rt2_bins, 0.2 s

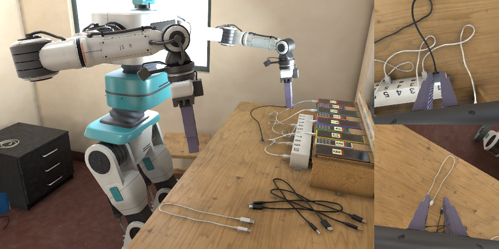R 407 -392 212, 18 0 -98, -34 94 -6, 30. L 574 375 100, 17 0 -98, 0 100 0, 15. Base. Camera 663 -1071 557, -35 86 -37, 93 37 0

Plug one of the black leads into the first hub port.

0 128 128 128 128 128 128 196 132 128 97 128 129 128 255 128 128 128
